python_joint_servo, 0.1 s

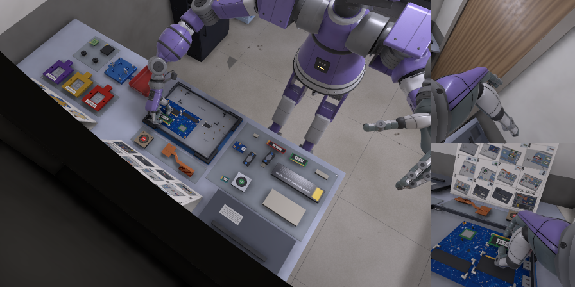R joints 32 68 -34 70 117 -37 -27, 462 -442 15, 2 41 -91, 100 0 3, 15, tips 17 26 107, 17 67 108, 6 44 66, -10 42 59. L joints 85 49 -12 128 42 -101 120, 486 247 576, 79 -56 -24, -56 -82 5, 96, tips 15 12 123, 21 -106 124, 4 -106 125, -13 -107 122. Torso joints 501. Base. Camera 848 133 1089, -35 -28 -90, -58 81 -3
right.servo_j([0.557, 1.180, -0.587, 1.220, 2.040, -0.648, -0.477])
right.gripper.move(0.015)
right.move_thumb(0.017, 0.026, 0.107)
right.move_index(0.017, 0.067, 0.108)
right.move_middle(0.006, 0.044, 0.066)
right.move_ring(-0.010, 0.042, 0.059)
left.servo_j([1.475, 0.849, -0.217, 2.242, 0.735, -1.768, 2.089])
left.gripper.move(0.096)
left.move_thumb(0.015, 0.012, 0.123)
left.move_index(0.021, -0.106, 0.124)
left.move_middle(0.004, -0.106, 0.125)
left.move_ring(-0.013, -0.107, 0.122)
torso.move(0.501)
base.move(0.000, 0.000, 0.000)

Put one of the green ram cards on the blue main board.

right.servo_j([0.562, 1.189, -0.592, 1.229, 2.033, -0.651, -0.460])
right.gripper.move(0.018)
right.move_thumb(0.017, 0.023, 0.107)
right.move_index(0.017, 0.069, 0.108)
right.move_middle(0.006, 0.044, 0.067)
right.move_ring(-0.010, 0.042, 0.058)
